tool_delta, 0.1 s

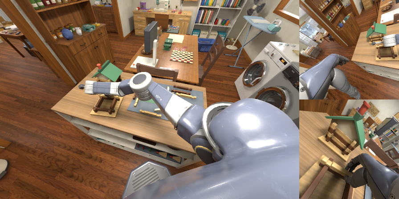R -297 575 500, 0 100 4, 16 -4 99, 11, tips 14 33 124, 23 59 125, 6 60 125, -10 43 56, -22 42 51. L -472 219 159, 0 100 0, 47 0 -88, 96, tips 15 12 123, 21 -106 124, 4 -106 125, -13 -107 122, -28 -104 102. Base. Head -28 51. Camera 646, 0 78 62, 100 0 0

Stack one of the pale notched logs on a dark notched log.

R500500504500500500489t501516495i499492497m500492497r500500500l500500500 L500500500 B500500500 E501500
